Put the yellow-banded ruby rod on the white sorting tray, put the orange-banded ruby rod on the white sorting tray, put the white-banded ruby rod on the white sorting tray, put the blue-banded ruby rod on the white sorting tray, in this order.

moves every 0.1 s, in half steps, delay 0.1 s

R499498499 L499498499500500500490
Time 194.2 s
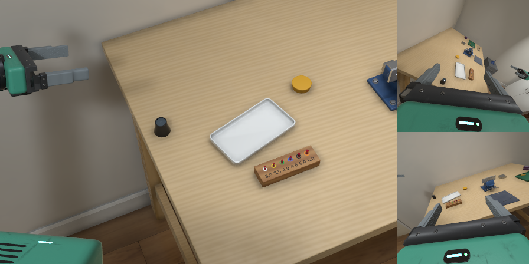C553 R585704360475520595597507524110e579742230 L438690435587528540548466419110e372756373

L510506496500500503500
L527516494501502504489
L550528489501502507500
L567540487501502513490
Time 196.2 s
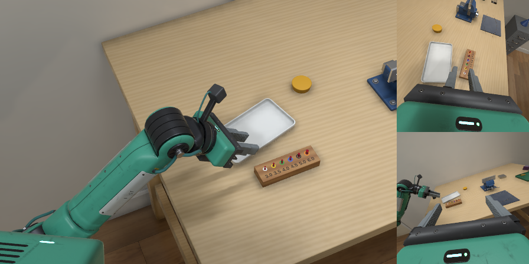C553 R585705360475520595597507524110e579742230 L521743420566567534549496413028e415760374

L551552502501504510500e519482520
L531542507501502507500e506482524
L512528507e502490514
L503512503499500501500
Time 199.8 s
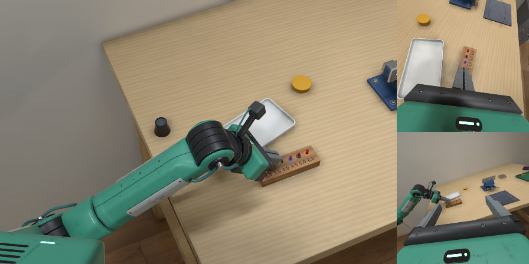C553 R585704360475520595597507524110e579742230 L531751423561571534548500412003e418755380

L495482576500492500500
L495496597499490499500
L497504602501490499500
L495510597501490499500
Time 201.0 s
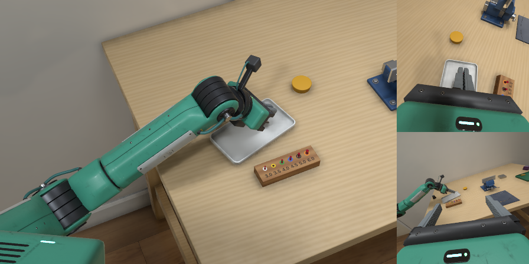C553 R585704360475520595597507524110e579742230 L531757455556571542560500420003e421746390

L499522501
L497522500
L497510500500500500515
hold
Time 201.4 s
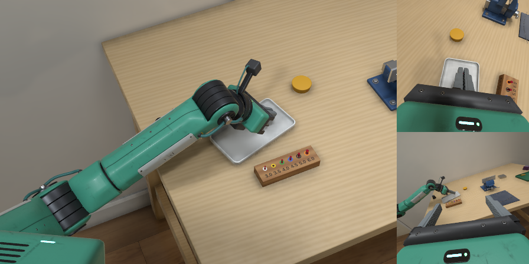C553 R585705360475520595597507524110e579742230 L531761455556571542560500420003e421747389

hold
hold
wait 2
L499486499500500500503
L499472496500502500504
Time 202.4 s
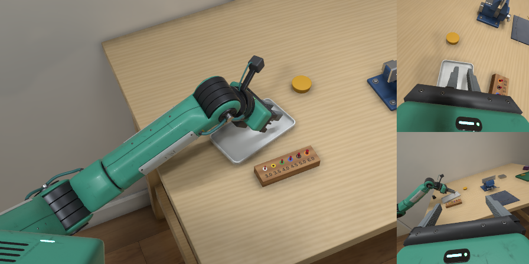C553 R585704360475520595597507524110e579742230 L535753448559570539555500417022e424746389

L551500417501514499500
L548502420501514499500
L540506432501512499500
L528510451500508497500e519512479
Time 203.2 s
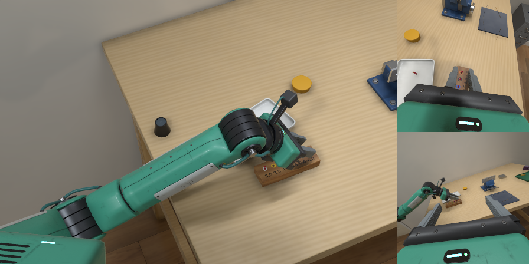C553 R585704360475520595597507524110e579742230 L547755428564569532545500411026e429749383

hold
hold
L504510504
L510520507500500500491
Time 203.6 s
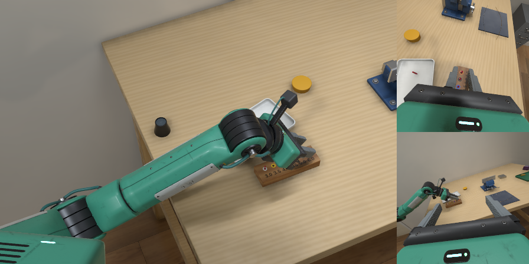C553 R585704360475520595597507524110e579742230 L548757429564569532545500411026e430749383

L510520507
L506510503
hold
hold
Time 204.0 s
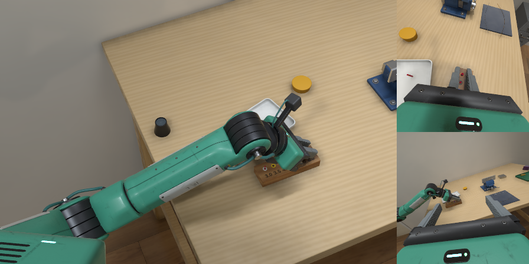C553 R585704360475520595597507524110e579742230 L550759429564569532545500411017e431749382

L496498498500500500484
hold
hold
hold
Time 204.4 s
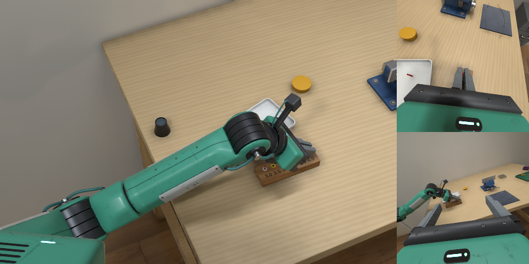C553 R585704360475520595597507524110e579742230 L549759429564569532545500411005e431749382

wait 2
L499486499
L497472500
L496456501
L488452508501498499500e496478525
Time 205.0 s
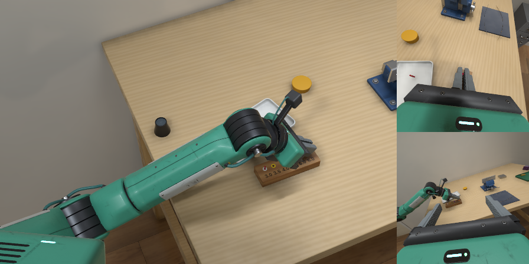C553 R585704360475520595597507524110e579742230 L549753430564569532545500411005e431748384

L465466527500494500500e472476537
L439482549500488500500e454486532
L423498561499486499500e447498519
L420504564499486499500e447504511
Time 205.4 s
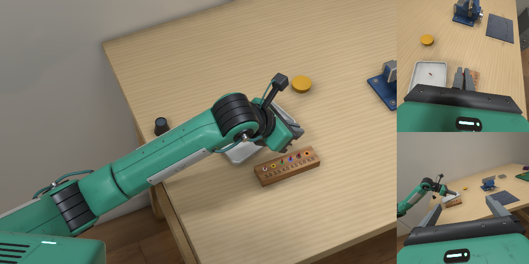C553 R585704360475520595597507524110e579742230 L537750440562569538552500415005e423745390

L423510561500486500500
L430516554501488501500
L452526537500490500500
L475534518500492500500
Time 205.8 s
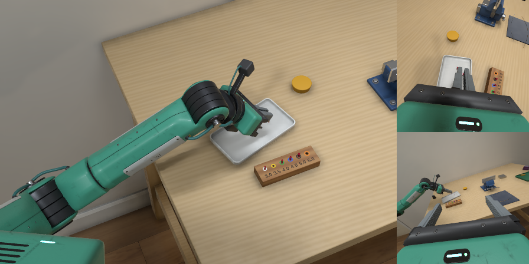C553 R585704360475520595597507524110e579742230 L525755450558570542559500419005e413746391

L491522505
hold
L499500499
hold
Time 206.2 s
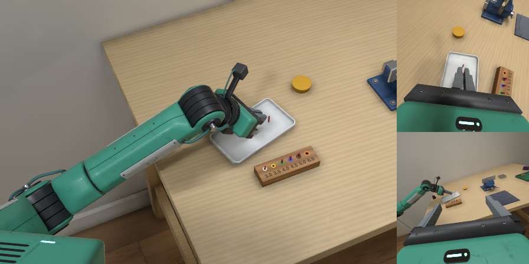C553 R585704360475520595597507524110e579742230 L525757451557569543560500420005e413747390

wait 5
L499510499
L499522499
L499522499
L499510499501500499512
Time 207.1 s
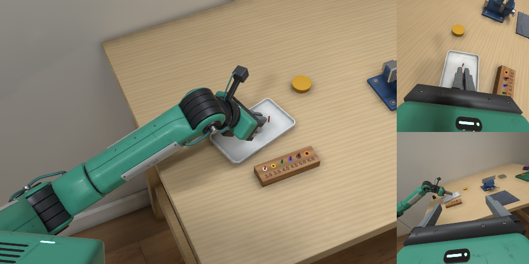C553 R585704360475520595597507524110e579742230 L525760451557570543560500420005e412748389

hold
hold
L497498500
hold
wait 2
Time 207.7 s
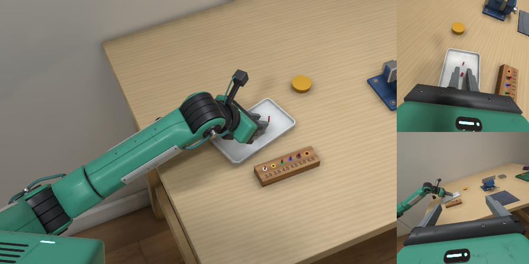C553 R585704360475520595597507524110e579742230 L525761451558569544560500420017e412749389

L497484500500500500503
L499470496500500500505
L499458479500504500500
L497458456499508501500
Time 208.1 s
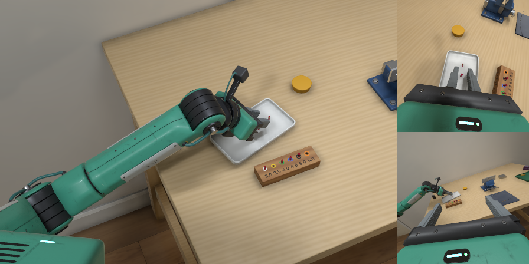C553 R585704360475520595597507524110e579742230 L525756449558569543559500420022e412747390

L497472429499510501500
L496490408499510501503
L498500401497510503500
L497502407497512503500e494522476
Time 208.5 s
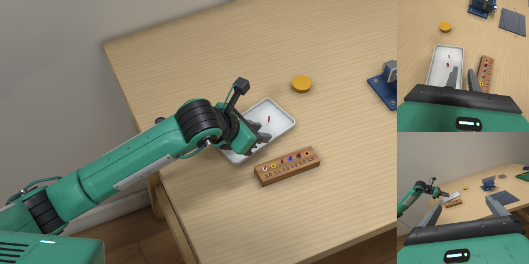C553 R585704360475520595597507524110e579742230 L525753429560571537552500415025e409750387

L498506422499510501500
L498510442499506501500
L498508469499504501500
L498506489
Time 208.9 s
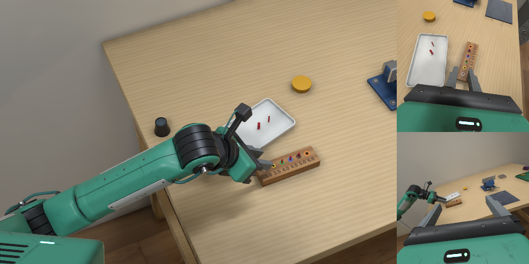C553 R585704360475520595597507524110e579742230 L524754419561572534549500413025e408754383

L497502500
hold
hold
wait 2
L506510503
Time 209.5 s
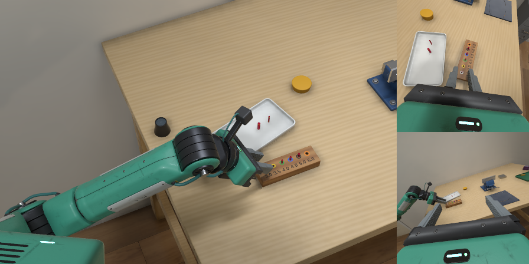C553 R585704360475520595597507524110e579742230 L524755419561572534548500413025e408754383

L511522506500500500491
L508520506
L503510503
L500502500
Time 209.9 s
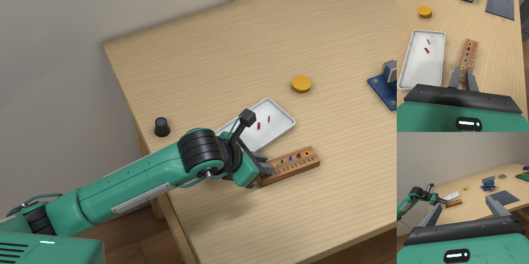C553 R585705360475520595597507524110e579742230 L526759420561572534548500413016e409754383

hold
hold
L497498500501500499484
hold
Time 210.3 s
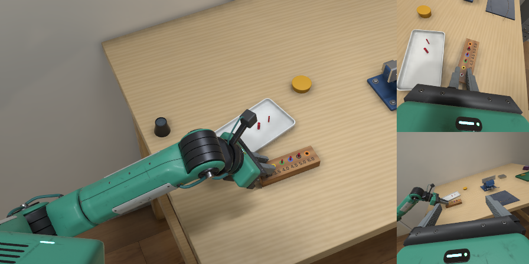C553 R585704360475520595597507524110e579742230 L527759420561572534548500413004e409754383

hold
hold
hold
hold
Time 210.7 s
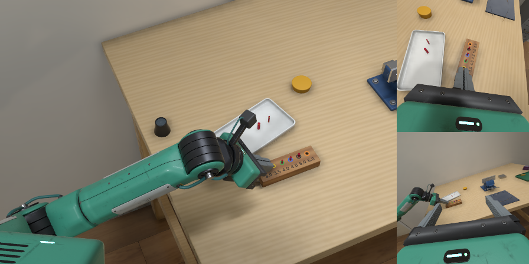C553 R585704360475520595597507524110e579742230 L527759420561571534548500413002e409755382

hold
L497486500
L497472500
L496456504500498500500
L491450517500496500500
L481466553500492500500
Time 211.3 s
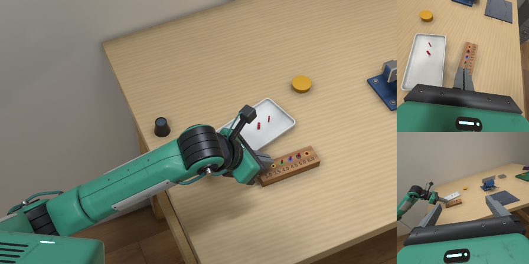C553 R585704360475520595597507524110e579742230 L526751422561571535550500413002e410752385

L470488588500488500500
L465506604499486499500
L467514599499486499500
L477526566500488500500
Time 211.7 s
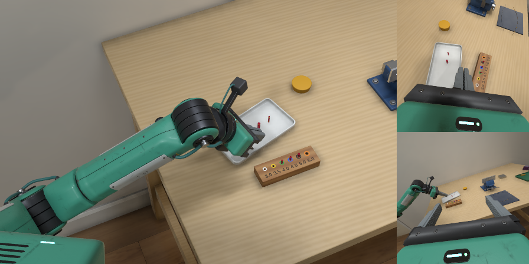C553 R585704360475520595597507524110e579742230 L521751439558572539557499418002e408748390

L486536535501490501500
L493526512
hold
hold
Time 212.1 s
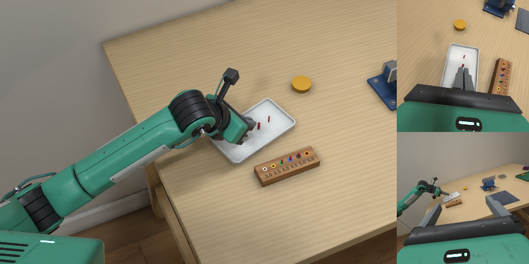C553 R585704360475520595597507524110e579742230 L519757446555572542561500421002e407748389

hold
L499512499
L499524499e502512487
L499522499
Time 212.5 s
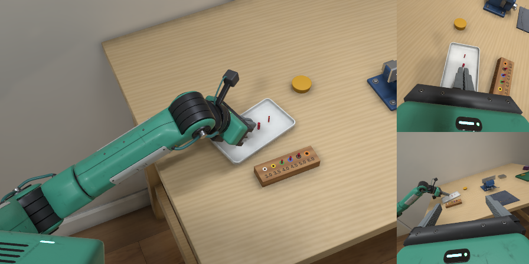C553 R585704360475520595597507524110e579742230 L519760446555572542561500421002e407750388

L499510499501500499515
hold
hold
hold
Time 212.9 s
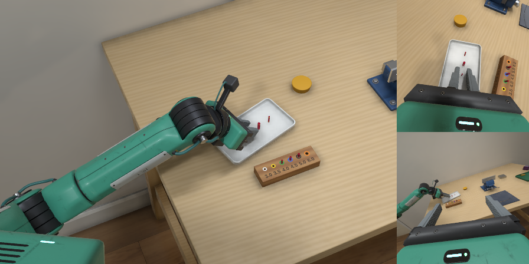C553 R585704360475520595597507524110e579742230 L519761446555571543561500421017e407750387

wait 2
L497484500499500499503
L499470496499502499505
L509458486500504500500
L522458471500508500500
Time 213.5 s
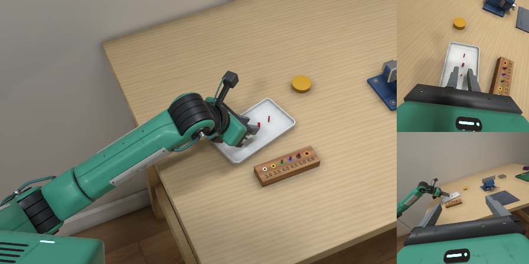C553 R585704360475520595597507524110e579742230 L520756445556572542560500420022e408749389

L543470452501512499500
L556488437501514499503
L560498430501514499500
L557500433501514499500
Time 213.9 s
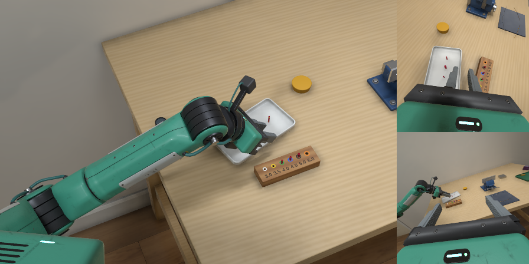C553 R585705360475520595597507524110e579742230 L532753431561571536551500414025e415749388

L546506446500512497500
L532510461499510499500
L515510478
L503504492
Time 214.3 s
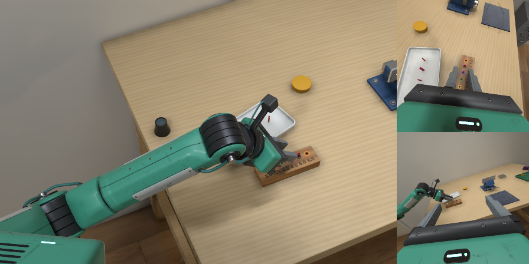C553 R585704360475520595597507524110e579742230 L538755424563570533546500411025e419750386

hold
hold
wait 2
L504510504
L511520509501500499491
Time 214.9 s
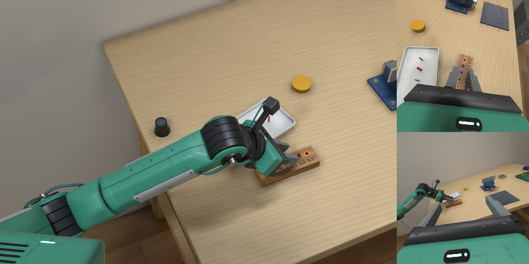C553 R585704360475520595597507524110e579742230 L539756424563570532546499411025e420750386

L510520507
L503512503
hold
hold
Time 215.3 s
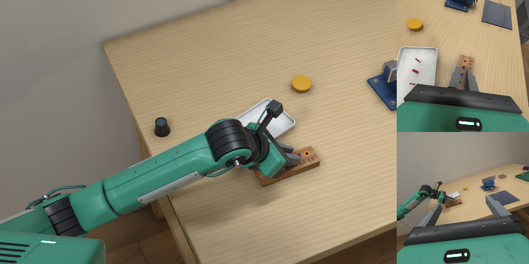C553 R585705360475520595597507524110e579742230 L540759425563570533546500411016e420751385

L497498500500500500484
hold
hold
L499498499
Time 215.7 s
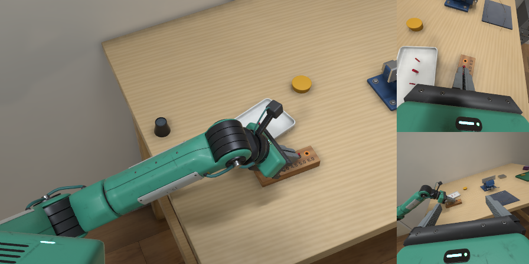C553 R585704360475520595597507524110e579742230 L540759425563570533546500411004e420751385

hold
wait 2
L497484500
L497470500e511494503
L494458500500498500500
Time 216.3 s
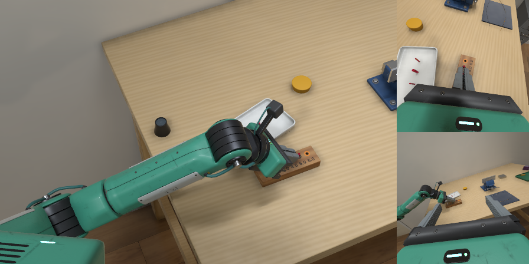C553 R585704360475520595597507524110e579742230 L540756426563570533546500411004e421750385

L489456502
L461464520500494500500
L431482537500488500500
L414496548500486500500
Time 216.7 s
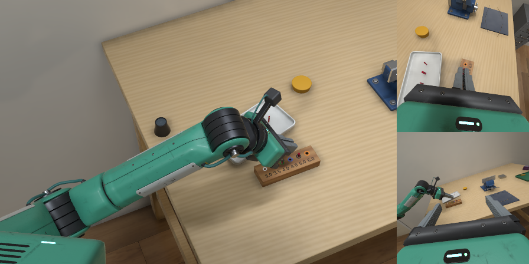C553 R585705360475520595597507524110e579742230 L533750430562570536551500414004e417749388

L412506547500486500500
L416512545500486500500
L424518541500486500500
L448526529500490500500e465512489
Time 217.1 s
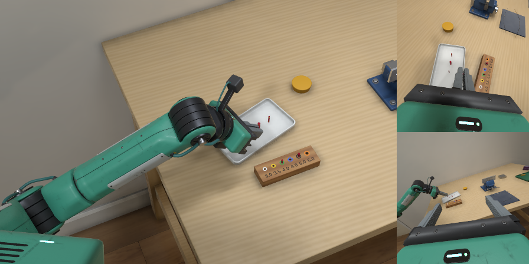C553 R585704360475520595597507524110e579742230 L517752439558570541558500419004e403750388

L474532513500494500500
L493522504500496500500
L497508500
hold
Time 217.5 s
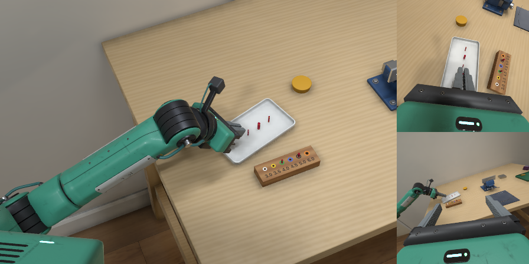C553 R585704360475520595597507524110e579742230 L513757442556570543562500421004e401752386

hold
L499510499
L499522499
L499520499
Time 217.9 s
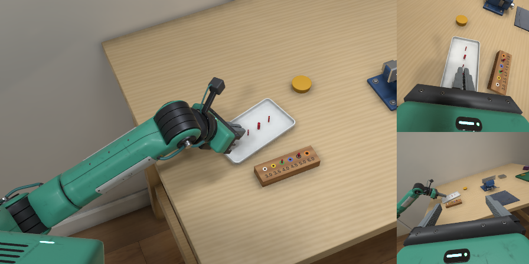C553 R585704360475520595597507524110e579742230 L513759442556570543561500421004e401753385

L497510500500500500514
L497504500
hold
hold
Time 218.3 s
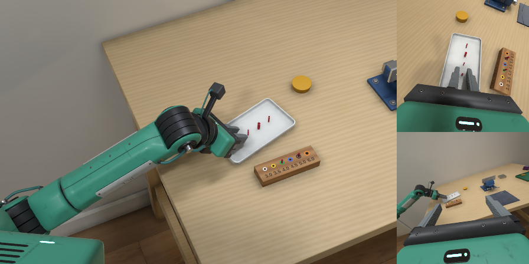C553 R585704360475520595597507524110e579742230 L513761442556570543561500421018e400753385

hold
hold
L499482499500500500503
L497466497500500500533
L492448494
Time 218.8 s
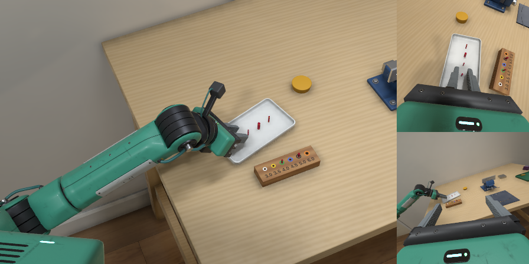C553 R585704360475520595597507524110e579742230 L512757441556571543561500421050e401752386

L482438487500500500539
L464428473
L449428460500500500539
L439436453
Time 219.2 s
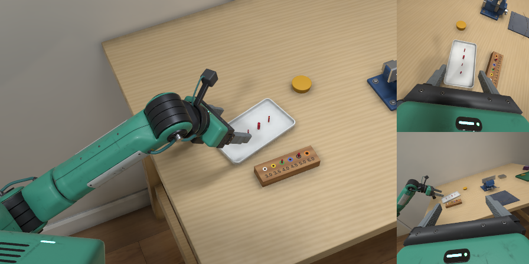C553 R585704360475520595597507524110e579742230 L505742435556570544562500421110e397749389

L441448451
L449462460
L461474470
L479486484e493502496
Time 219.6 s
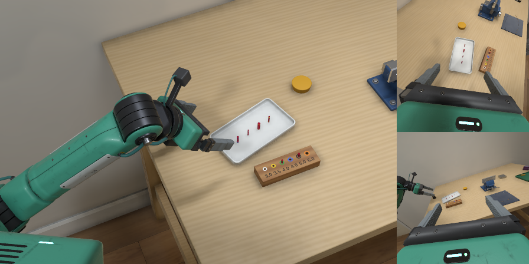C553 R585704360475520595597507524110e579742230 L496735428556570544562500421110e389748389

hold
hold
hold
hold
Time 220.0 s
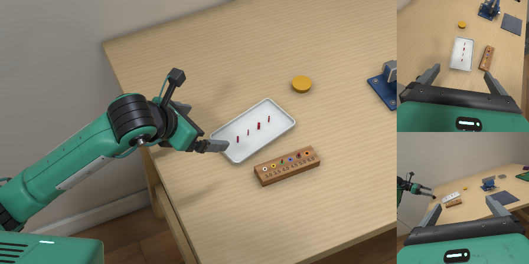C553 R585705360475520595597507524110e579742230 L495735428556570544562500421110e389749388

hold
hold
hold
hold
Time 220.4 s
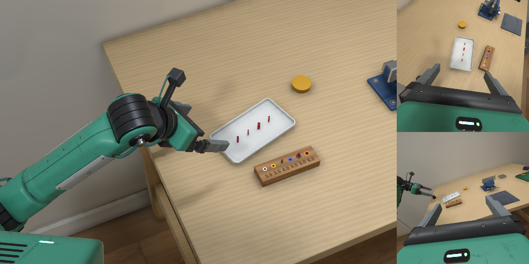C553 R585704360475520595597507524110e579742230 L495735428556570544562500421110e389749389

hold
hold
hold
hold
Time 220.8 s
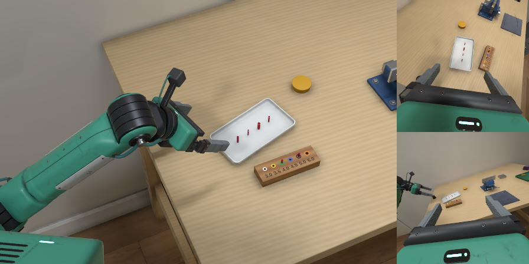C553 R585704360475520595597507524110e579742230 L495735428556570544562500421110e389749389

done
